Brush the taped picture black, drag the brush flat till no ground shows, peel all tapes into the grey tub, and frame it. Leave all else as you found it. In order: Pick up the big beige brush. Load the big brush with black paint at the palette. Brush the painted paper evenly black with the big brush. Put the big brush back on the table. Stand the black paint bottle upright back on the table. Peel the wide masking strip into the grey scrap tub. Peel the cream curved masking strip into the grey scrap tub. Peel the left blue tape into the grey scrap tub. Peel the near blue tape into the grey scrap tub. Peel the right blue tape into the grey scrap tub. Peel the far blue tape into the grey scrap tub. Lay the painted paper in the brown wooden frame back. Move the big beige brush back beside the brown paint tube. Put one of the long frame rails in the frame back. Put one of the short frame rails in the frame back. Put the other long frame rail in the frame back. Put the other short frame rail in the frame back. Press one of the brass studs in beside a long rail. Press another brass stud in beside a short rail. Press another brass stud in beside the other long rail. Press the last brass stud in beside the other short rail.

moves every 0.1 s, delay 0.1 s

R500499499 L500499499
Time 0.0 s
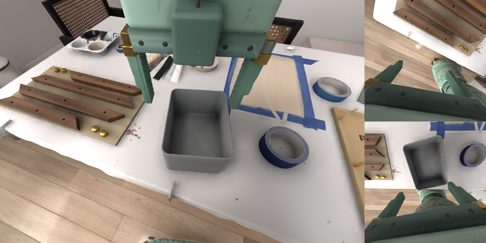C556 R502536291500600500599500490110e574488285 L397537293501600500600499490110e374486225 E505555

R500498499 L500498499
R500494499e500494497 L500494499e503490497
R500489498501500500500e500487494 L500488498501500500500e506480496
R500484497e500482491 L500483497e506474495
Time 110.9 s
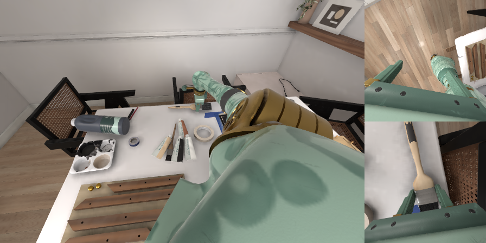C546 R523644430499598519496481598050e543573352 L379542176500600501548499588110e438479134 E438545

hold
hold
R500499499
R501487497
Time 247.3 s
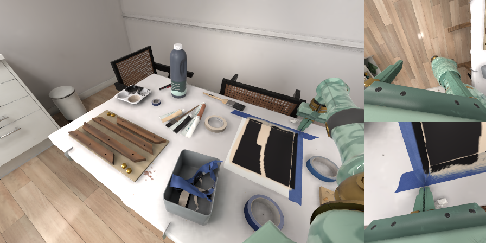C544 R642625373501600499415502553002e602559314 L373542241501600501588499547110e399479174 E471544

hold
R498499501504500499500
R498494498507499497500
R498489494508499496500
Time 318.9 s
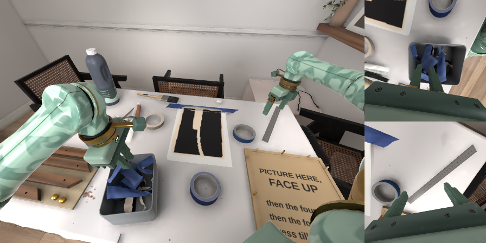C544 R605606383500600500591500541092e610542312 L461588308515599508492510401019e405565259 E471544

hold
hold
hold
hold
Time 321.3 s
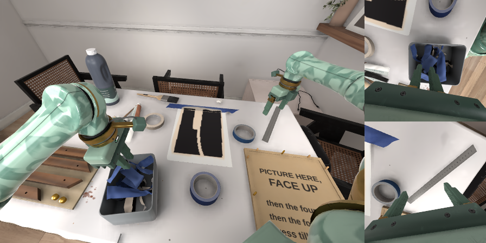C544 R605606383500600500591500541092e610542312 L461588308515599508492510401019e405565259 E471544

hold
hold
hold
hold
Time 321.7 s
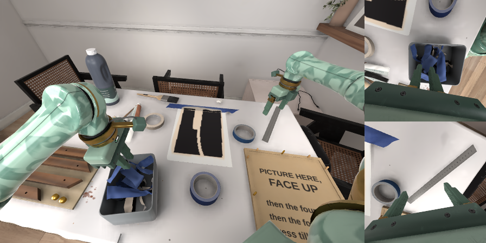C544 R605606383500600500591500541092e610542312 L461588308515599508492510401019e405565259 E471544

hold
hold
hold
hold
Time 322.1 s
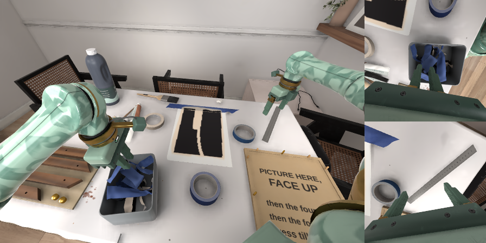C544 R605606383500600500591500541092e610542312 L461588308515599508492510401019e405565259 E471544

hold
hold
hold
hold
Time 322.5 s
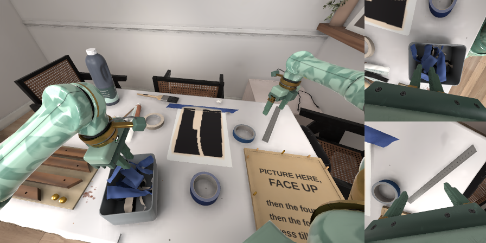C544 R605606383500600500591500541092e610542312 L461588308515599508492510401019e405565259 E471544

hold
hold
hold
hold
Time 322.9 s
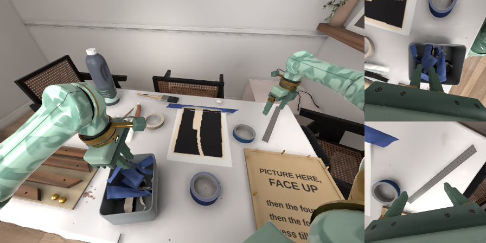C544 R605606383500600500591500541092e610542312 L461588308515599508492510401019e405565259 E471544

hold
hold
hold
hold
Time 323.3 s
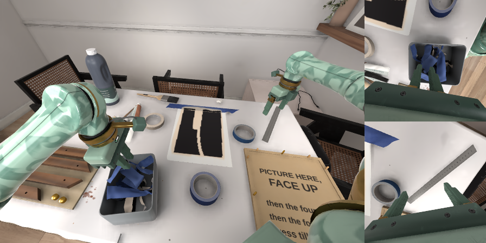C544 R605606383500600500591500541092e610542312 L461588308515599508492510401019e405565259 E471544

hold
hold
hold
hold
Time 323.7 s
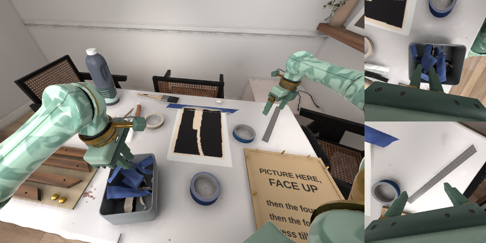C544 R605606383500600500591500541092e610542312 L461588308515599508492510401019e405565259 E471544

hold
hold
hold
hold
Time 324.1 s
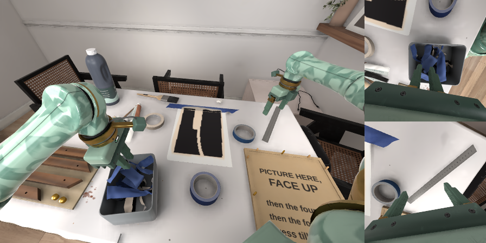C544 R605606383500600500591500541092e610542312 L461588308515599508492510401019e405565259 E471544

hold
hold
hold
hold
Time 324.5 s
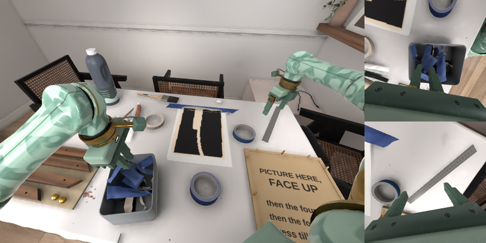C544 R605606383500600500591500541092e610542312 L461588308515599508492510401019e405565259 E471544

hold
hold
hold
hold
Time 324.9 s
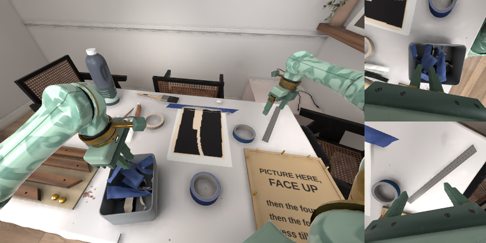C544 R605606383500600500591500541092e610542312 L461588308515599508492510401019e405565259 E471544

hold
hold
hold
hold
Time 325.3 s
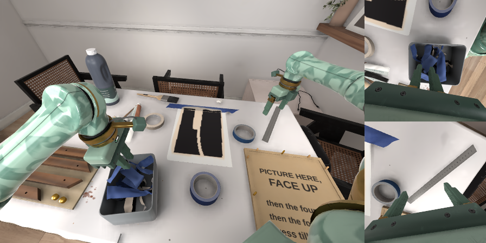C544 R605606383500600500591500541092e610542312 L461588308515599508492510401019e405565259 E471544

L484487498501493498503
L468477497501486495512
L461485499500484494500
L460499502500483494510e480507477
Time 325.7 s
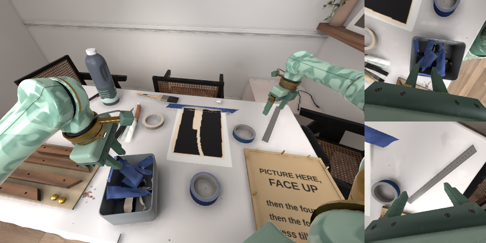C544 R605606383500600500591500541092e610542312 L454583307517598511503511401030e399561255 E471544

L459507504500483494500e485514476
L458509505500483494510e487513476
L458508505501483495500e489511478
L459508504501483495510e490511479
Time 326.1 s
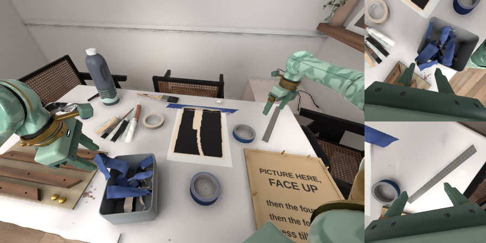C544 R605606383500600500591500541092e610542312 L433585310524596517532509406050e390567242 E471544

L459509505500483495500e492510481
L459509505500483495510
L459508505501483494500
L459508504501483494510
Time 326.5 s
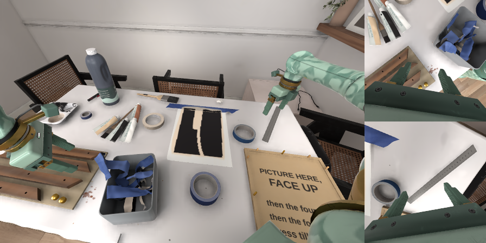C544 R605605383500600500591500541092e610542311 L418588312527594523554506416070e387570236 E471544

L459509504500483495500
L462508504500484496500
L476504502501490498500
hold
